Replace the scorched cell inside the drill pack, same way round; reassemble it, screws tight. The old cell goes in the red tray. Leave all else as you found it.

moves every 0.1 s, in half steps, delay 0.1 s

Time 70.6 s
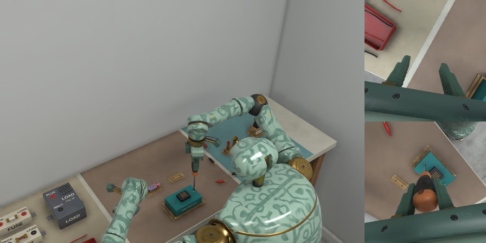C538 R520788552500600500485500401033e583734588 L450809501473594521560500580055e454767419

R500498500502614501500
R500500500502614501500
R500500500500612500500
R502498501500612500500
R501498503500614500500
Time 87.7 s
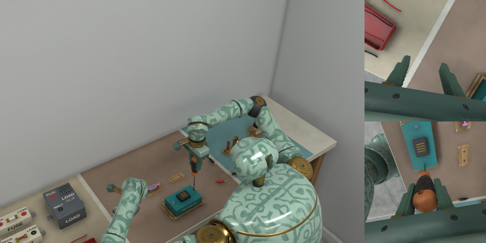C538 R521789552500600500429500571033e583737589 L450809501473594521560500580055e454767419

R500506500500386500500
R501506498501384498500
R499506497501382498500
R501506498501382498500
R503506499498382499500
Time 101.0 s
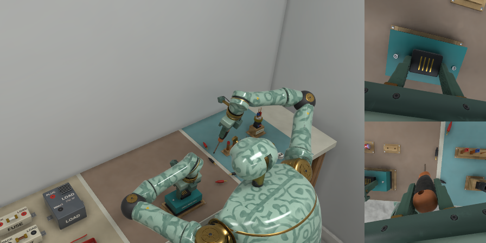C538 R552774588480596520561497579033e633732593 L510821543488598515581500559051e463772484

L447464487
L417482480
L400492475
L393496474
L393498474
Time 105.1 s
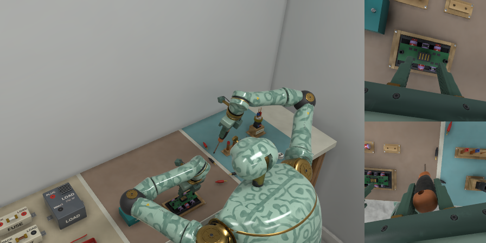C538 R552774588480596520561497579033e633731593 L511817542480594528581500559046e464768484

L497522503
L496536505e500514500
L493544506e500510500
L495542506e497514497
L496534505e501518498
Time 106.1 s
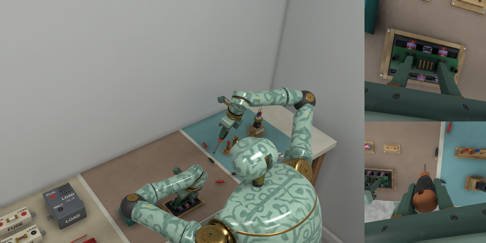C538 R552774588480596520561497579033e633731593 L510830544480594528581500559046e464773484

L501498498500500500460
L501498498500500500460
L500500500500500500490
L500500500500500500490
L501500498500500500490
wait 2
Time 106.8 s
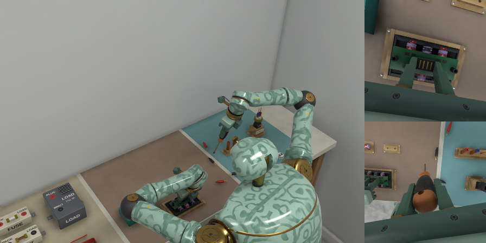C538 R552774588480596520561497579033e633731593 L509830543480594527581500559031e464773484

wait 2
L500492500
L500482500
L496466500
L485458500
L453464503
L418478507
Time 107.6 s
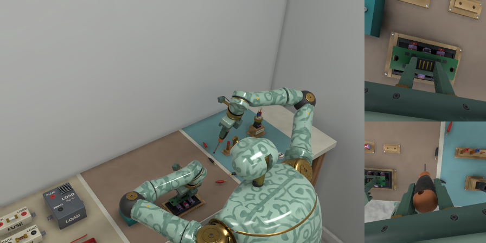C538 R552774588480596520561497579033e633731593 L507823544480594527581500559031e461768481

L397490509
L388496511
L385500512
L386500510
L386498510
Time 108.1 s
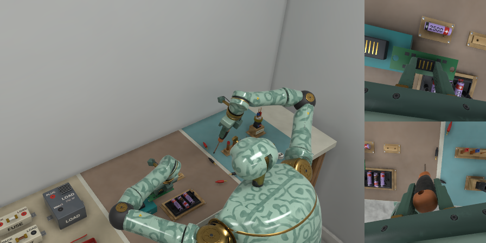C538 R552774588480596520561497579033e633731593 L477822547481594527581500559031e455769466

L386500510
L397508509
L415520508
L449542506
L479562502
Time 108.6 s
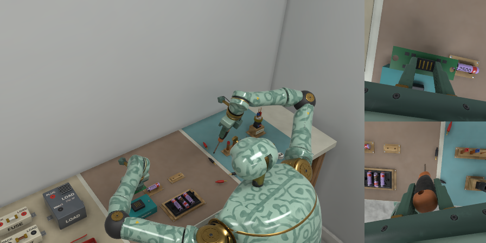C538 R552774588480596520561497579033e633731593 L450825549481594527581500559031e454772462

L496560500
L503548499
L503530499
L503516499502500501513
hold
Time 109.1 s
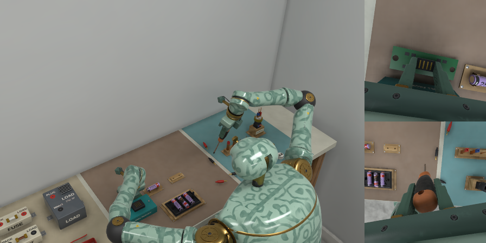C538 R552774588480596520561497579033e633731593 L449838549480594528581500559031e454778462

hold
hold
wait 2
L500486500
L500470500
L501448498
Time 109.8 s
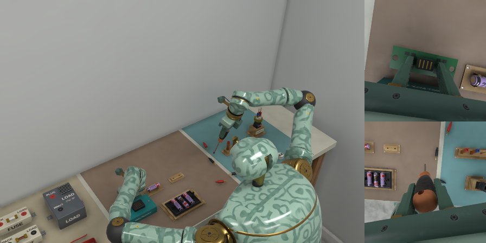C538 R552774588480596520561497579033e633731593 L449836549480594528581500559044e454777462

L503430499500500500479
L519430497
L539442496
L567466493
L591488488
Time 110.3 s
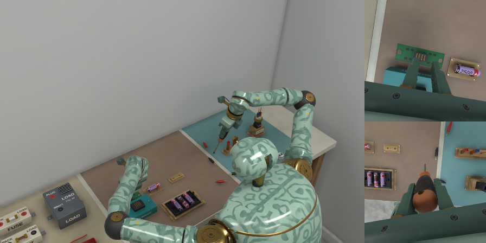C538 R552774588480596520561497579033e633731593 L455820549480594528581500559023e454769462

L604498488
L607500487
L607502487
L607502487
L609502488
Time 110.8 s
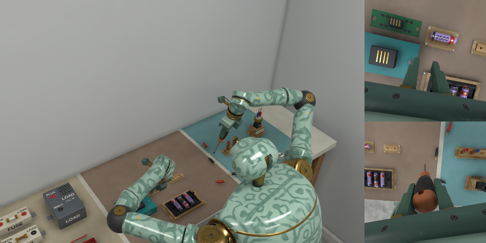C538 R552774588480596520561497579033e633731593 L483820545479594528581500559023e456768470

L606502489
L594506490
L579512490
L554514492
L528512495
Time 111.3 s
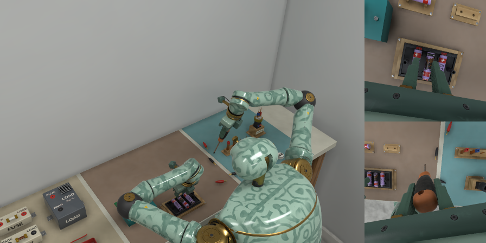C538 R552774588480596520561497579033e633731593 L508822543479594528581500559023e463768483

L510508498
L503502499
hold
hold
L498510499
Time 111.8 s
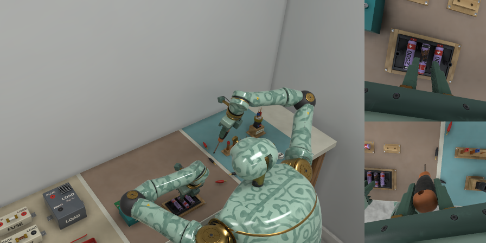C538 R552774588480596520561497579033e633731593 L511824542480594528581500559023e463769484

L497522501
L494534504
L493542506
L494540504e500514500
L496530505e501500503
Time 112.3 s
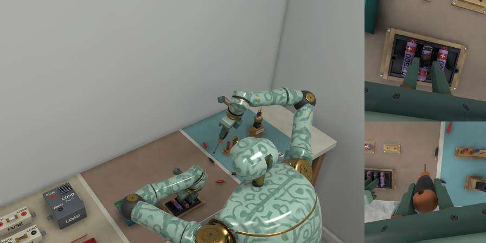C538 R552774588480596520561497579033e633732593 L509833543480594528581500559023e463774484

L499520502e502498501
L503512499
hold
hold
L500500500498500499477
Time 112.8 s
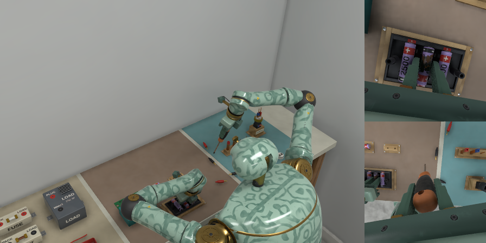C538 R552774588480596520561497579033e633731593 L509836544480594528581500559023e464774484

hold
hold
hold
hold
hold
